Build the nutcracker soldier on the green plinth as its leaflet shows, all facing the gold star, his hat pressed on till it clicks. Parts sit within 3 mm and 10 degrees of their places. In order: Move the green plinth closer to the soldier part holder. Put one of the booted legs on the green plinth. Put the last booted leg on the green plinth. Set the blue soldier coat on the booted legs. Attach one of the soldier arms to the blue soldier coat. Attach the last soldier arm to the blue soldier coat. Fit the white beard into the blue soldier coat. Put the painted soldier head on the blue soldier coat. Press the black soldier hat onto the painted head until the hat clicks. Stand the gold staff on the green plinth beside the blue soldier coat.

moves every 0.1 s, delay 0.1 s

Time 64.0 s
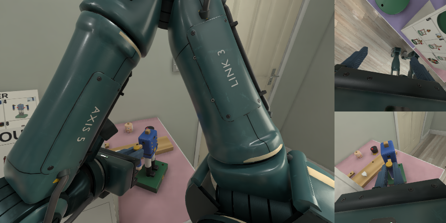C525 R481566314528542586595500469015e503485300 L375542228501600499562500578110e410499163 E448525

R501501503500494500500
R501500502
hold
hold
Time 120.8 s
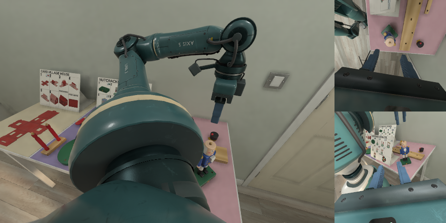C538 R570569223449526582585500553034e566566112 L539570325500600500541500591055e470530356 E574537

B501501541
B501500547
B500500553
B500500558
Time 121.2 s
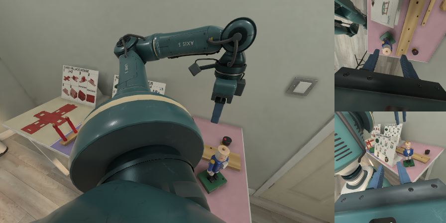C538 R570569222449526582585500553034e567566112 L539570325500600499541500591055e469530356 E574537

B501501563
B501501568
B501501572
B500501576
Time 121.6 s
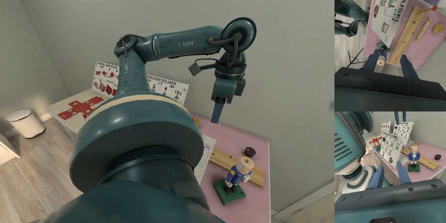C538 R570569223449526582585500553034e568566113 L539570325500600499541500591055e468530356 E574537

B500501578
B500501581
B501500584
B501500585
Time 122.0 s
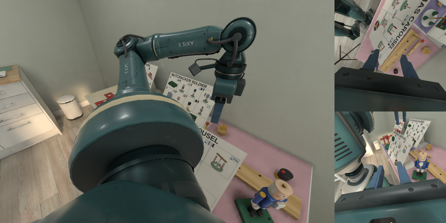C538 R570569223449526582585500553034e568566113 L539570325501600499541500591055e467531356 E574537

B501501585
B501501586
B501501586
B500501586
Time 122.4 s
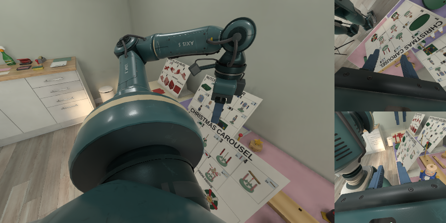C538 R570569222449526582585500553034e568566113 L539570325501600499541500591055e467531355 E574537

B500501583
B501501581
B501500579
B501500577
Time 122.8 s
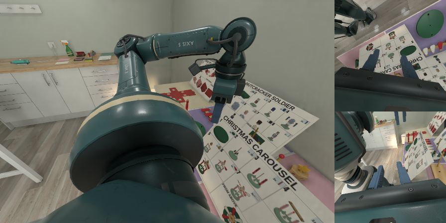C538 R570569223449526582585500553034e568566113 L539570325501600499541500591055e468531356 E574537

B500501572
B500501566
B500501562
B501500558
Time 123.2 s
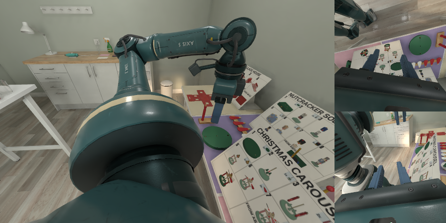C538 R570569222449527582585500553034e567566112 L539570325501600499541500591055e469531356 E574537

B501500553
B501500547
B500501540
B500501533
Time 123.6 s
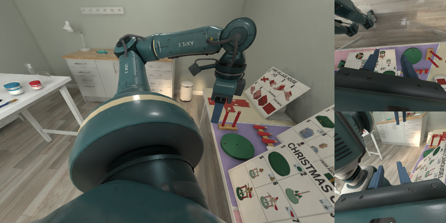C538 R570569223449526582585500553034e566566112 L539570325501600499541500591055e470531356 E574537

B500500527
B500500520
B500500513
B500500506
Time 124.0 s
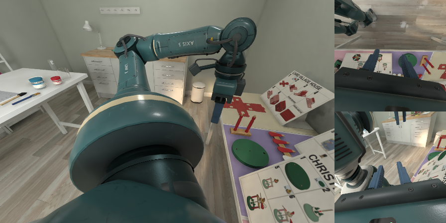C538 R570569223449526582585500553034e565566111 L539570325500600500541500591055e471530356 E574537

hold
hold
hold
E491501
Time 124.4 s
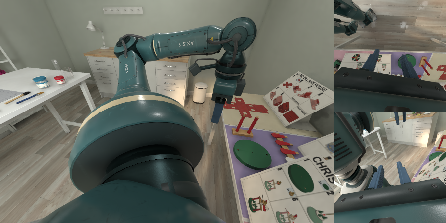C538 R570569223449526582585500553034e565566111 L539570325500600500541500591055e472530356 E574537

E472503
E444505
E415507
E388510
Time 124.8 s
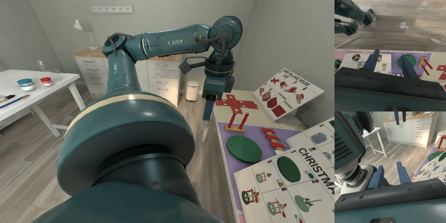C538 R570569232439526574577500564034e580566121 L525569329500600500528500596055e454530351 E566538

E364512
E346513
E334514
E329515
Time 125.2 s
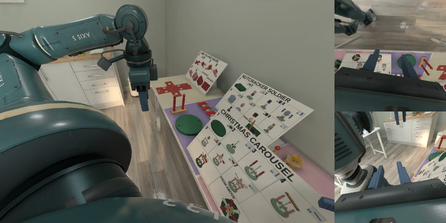C541 R556568269408526529530500595034e625565181 L465568326501600500471500596055e394529305 E533541

E331515
E340514
E355513
E376511
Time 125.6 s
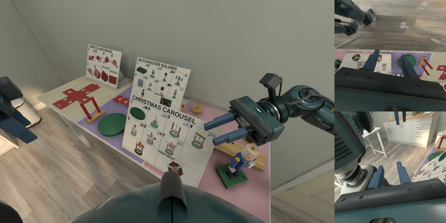C545 R514566295412526461460500592034e624563274 L408567278501600500415500553055e368527216 E492544

E401508
E431506
hold
hold
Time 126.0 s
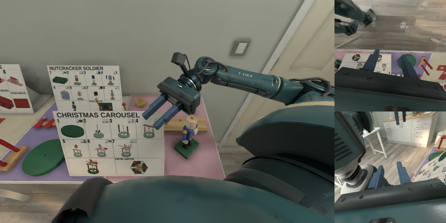C547 R485566295435526429426500567034e594562320 L396566236500600501401500515055e384527163 E468547

hold
hold
hold
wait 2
R511500512502501495540
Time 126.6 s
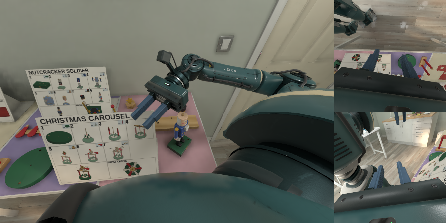C547 R483566294438526427424500565034e591562324 L395566233500600501401500511055e386526159 E466547

R522502524504502489540
R529508534505503486540
R530516538506504484500
R529522540507504484500
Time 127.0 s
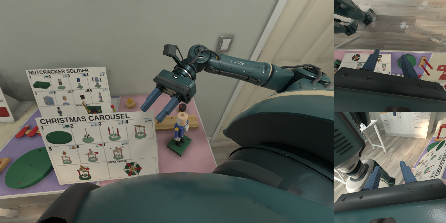C547 R492568305440540431427508568058e597555321 L395566233500600501401500511055e386527159 E466547

R528526541507505483500
R526529542507505483500
R525531542507506484500
R522532542507506484500
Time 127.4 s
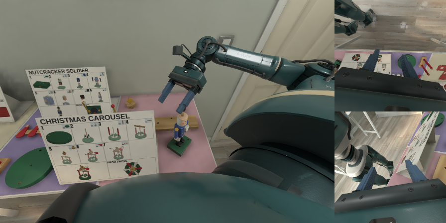C547 R504579323447560440435517574075e598554320 L395566233500600501401500511055e386527159 E466547

R521533543508507484500
R518533543508507484500
R516534543508507484500
R514535543509507485500
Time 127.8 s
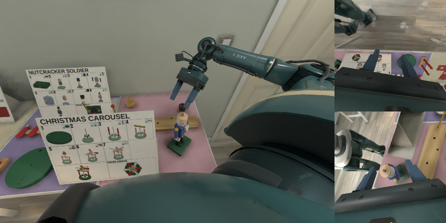C547 R512593341458577452448523582075e594556322 L395566233500600501401500511055e386527159 E466547

R513535544509508486500
R512536544509508486500
R511536544510508486500e482507511
R509535544510509486500
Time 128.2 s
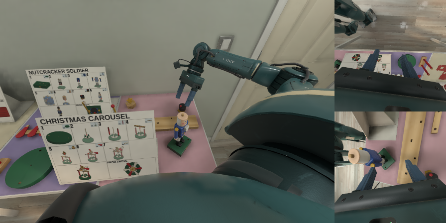C547 R518607360470589466463522590075e588560327 L395566233500600501401500511055e386526159 E466547

R508535544511509486500
R507537543511509487500
R507537542511509488500
R507537539511508489500
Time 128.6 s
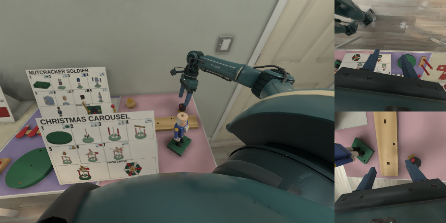C547 R522623378485597483479514597075e578565331 L395566233500600501401500511055e386527159 E466547

R506536535511508489500
R505533526510507491500
R503527519508505494500
R501517510505502497500
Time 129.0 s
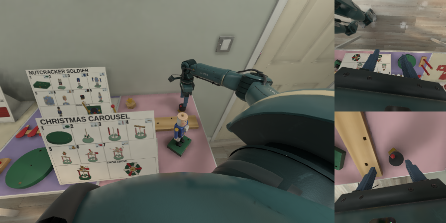C547 R525637391498600497491503600075e569569333 L395566233500600501401500511055e386527159 E466547

hold
hold
hold
R500500500
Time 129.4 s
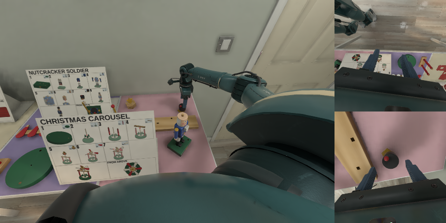C547 R525640393500600500492500600075e568570333 L395566233500600501401500511055e386527159 E466547

hold
R500505500
R500515501
R500523501
R499526501
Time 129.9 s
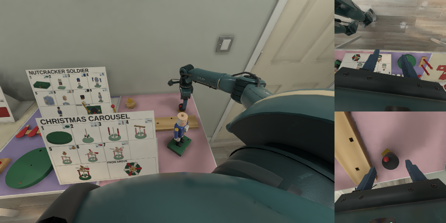C547 R525644393500600500492500600075e566572333 L395566233500600501401500511055e386527159 E466547

R499525500501501500486
R500522500
R500515500500500500500
R500507500
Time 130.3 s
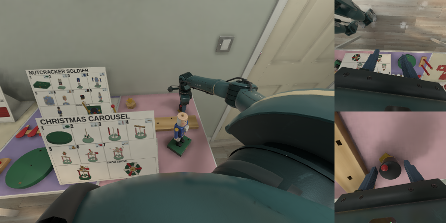C547 R525654393500600500493500600061e562576332 L395566233500600501401500511055e386527159 E466547

hold
hold
R500499500500500500460
R500500500500500500460
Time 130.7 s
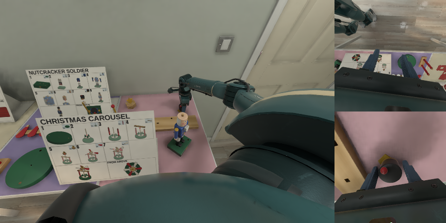C547 R525655393500600500493500600061e562576332 L395566233500600501401500511055e386527159 E466547

R500500500500500500460
R500500500500500500460
R500500500500500500490
R500500500500500500490
R500500500500500500490
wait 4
R500490500500498500500
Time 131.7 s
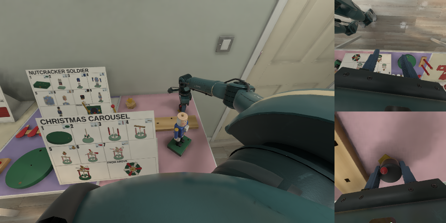C547 R525655393500600500493500600048e562576332 L395566233500600501401500511055e386527159 E466547

R500480500500496500500
R499472500500491500500
R498470498500486500500
R497469495500483500500
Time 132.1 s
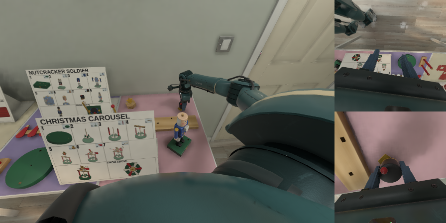C547 R524646393500600500483500599048e567571333 L395566233500600501401500511055e386527159 E466547

R496470493500483500500
R494471489500482500500
R493472486500482500500
R493473483500482499500
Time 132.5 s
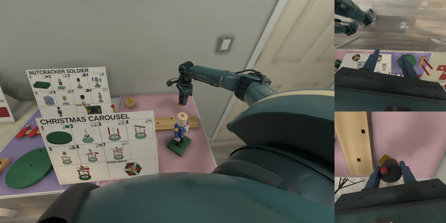C547 R523633389500600501458499591048e573566333 L395566233500600501401500511055e386527159 E466547

R493475481500482499500
R493476478499482500500
R494476477499482500500
R495477477499482500500
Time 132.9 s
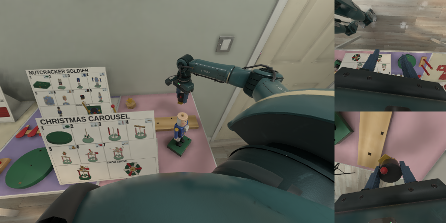C547 R520623381500600501436499577048e578562332 L395566233500600500401500511055e386527159 E466547

R494478476500482500500
R494479476500482500500
R495479476499482500500
R496480475499482500500
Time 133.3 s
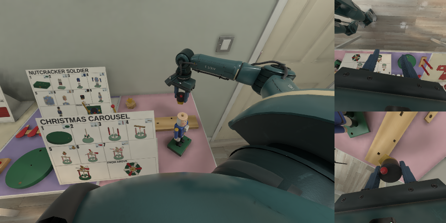C547 R517613371500600502417499556048e582559330 L395566233500600500401500511055e386527159 E466547

R496480475499482500500
R496480475499483500500
R497479475500483499500
R497480474500482499500
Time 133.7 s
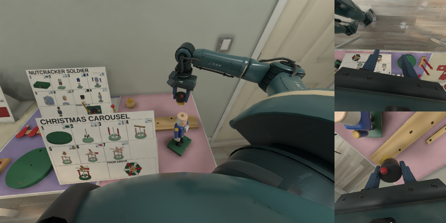C547 R516604360500600501406500533048e585556329 L395566233500600500401500511055e386527159 E466547

R497480474499482500500
R498480474499482500500
R498480474499482500500
R499481473499482500500
